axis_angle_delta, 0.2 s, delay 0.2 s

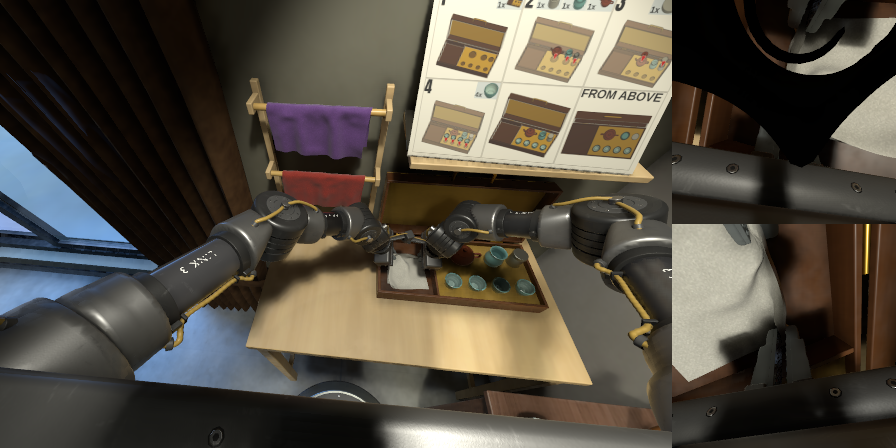R 581 -246 33, 31 0 -95, 95 -2 31, 7. L 583 -149 32, 27 -43 -86, -95 2 -31, 9. Base. Head 5 52. Camera 125 6 758, 62 5 -78, 8 -100 0

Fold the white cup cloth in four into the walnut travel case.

right position: 0.0 0.0 0.0; rotation: -0.18 -0.93 -0.33 0.1; gripper: 3.6
left position: 0.0 0.0 0.0; rotation: 0.12 -0.95 0.29 0.1; gripper: 3.6
base: 0.0 0.0 0.0
head: -0.1 -0.1
